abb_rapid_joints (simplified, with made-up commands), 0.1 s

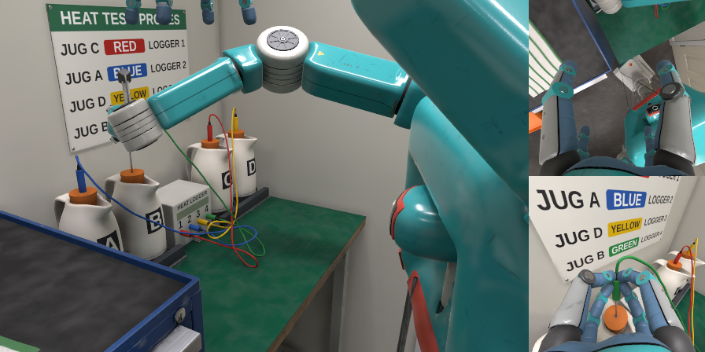R joints 105 35 -109 69 44 -96 -112, 676 -326 338, 53 -82 -18, -67 -28 -69, 10, tips 0 -11 122, 9 0 122, 0 13 123, -15 0 123. L joints 145 9 -115 23 -23 115 -45, 418 -37 543, 0 0 -100, 0 -100 0, 126, tips 0 73 123, 73 0 123, 0 -73 123, -73 0 123. Torso joints 413. Base. Camera 230 468 532, 18 -92 -34, -98 -19 0
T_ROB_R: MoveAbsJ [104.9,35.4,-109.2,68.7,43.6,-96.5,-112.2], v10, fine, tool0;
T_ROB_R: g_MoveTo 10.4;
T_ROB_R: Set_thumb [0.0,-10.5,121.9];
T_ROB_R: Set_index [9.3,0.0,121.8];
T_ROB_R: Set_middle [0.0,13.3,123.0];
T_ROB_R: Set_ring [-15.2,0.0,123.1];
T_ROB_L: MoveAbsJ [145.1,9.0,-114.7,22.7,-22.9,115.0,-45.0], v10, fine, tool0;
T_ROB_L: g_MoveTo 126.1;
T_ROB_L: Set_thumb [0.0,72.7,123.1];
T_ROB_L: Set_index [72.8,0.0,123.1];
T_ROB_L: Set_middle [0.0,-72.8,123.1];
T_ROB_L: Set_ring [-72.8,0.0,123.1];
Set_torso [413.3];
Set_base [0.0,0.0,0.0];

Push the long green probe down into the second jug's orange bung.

T_ROB_R: MoveAbsJ [104.6,35.2,-109.2,68.6,43.5,-96.5,-111.9], v20, fine, tool0;
T_ROB_R: g_MoveTo 0.0;
T_ROB_R: Set_thumb [0.0,2.0,114.4];
T_ROB_R: Set_index [-9.1,0.0,109.7];
T_ROB_R: Set_middle [0.0,-7.9,110.7];
T_ROB_R: Set_ring [6.2,0.0,110.7];
